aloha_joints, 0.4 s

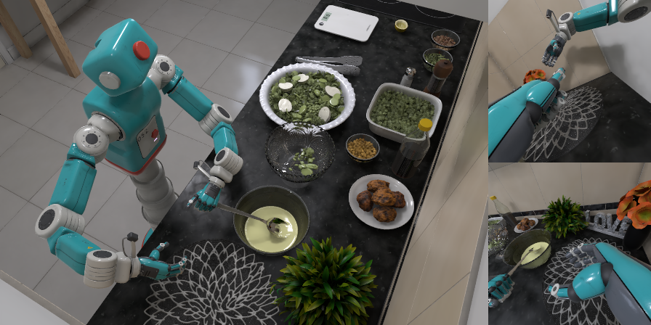R joints 65 73 -37 74 -61 74 -149, 385 -286 1100, 0 86 -50, 97 -13 -23, 41, tips 10 6 82, 14 56 82, 3 56 82, -8 56 81, -18 58 72. L joints 53 7 -50 83 93 -52 -22, 328 -142 999, -29 -63 -72, -35 77 -53, 0, tips 36 -66 51, 16 -31 37, 3 -30 36, -9 -29 32, -20 -28 31. Torso joints 382. Camera 719 -502 1936, -31 49 -82, 88 48 -4
[0.927, 0.115, -0.877, 1.446, 1.618, -0.899, -0.384, 0.00, 0.036, -0.066, 0.051, 0.016, -0.031, 0.037, 0.003, -0.030, 0.036, -0.009, -0.029, 0.032, -0.020, -0.028, 0.031, 1.135, 1.277, -0.643, 1.287, -1.072, 1.283, -2.601, 0.65, 0.010, 0.006, 0.082, 0.014, 0.056, 0.082, 0.003, 0.056, 0.082, -0.008, 0.056, 0.081, -0.018, 0.058, 0.072, 0.382]

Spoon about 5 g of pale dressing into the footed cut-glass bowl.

[0.926, 0.139, -0.943, 1.497, 1.488, -0.865, -0.441, 0.00, 0.035, -0.066, 0.052, 0.016, -0.034, 0.036, 0.003, -0.033, 0.034, -0.009, -0.031, 0.030, -0.020, -0.030, 0.030, 1.135, 1.277, -0.643, 1.287, -1.072, 1.283, -2.601, 0.65, 0.010, 0.005, 0.082, 0.014, 0.055, 0.083, 0.003, 0.056, 0.082, -0.008, 0.056, 0.081, -0.018, 0.058, 0.072, 0.382]
